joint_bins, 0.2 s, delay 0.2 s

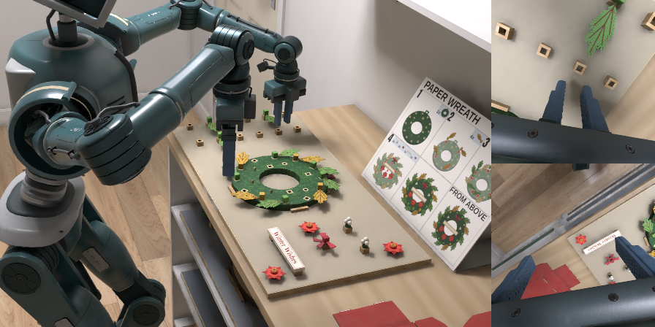R joints 128 57 -98 114 -61 102 -120, 363 -235 1150, 0 0 -100, 0 100 0, 110. L joints 96 58 -108 82 94 -79 -33, 503 393 912, -2 3 -100, 84 55 0, 22. Torso joints 397. Base. Camera 373 -1370 1778, 2 87 -50, 100 0 3

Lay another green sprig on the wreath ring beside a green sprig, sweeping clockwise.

127 129 128 129 127 127 128 255 129 143 126 122 127 129 91 50 130 128 128 128
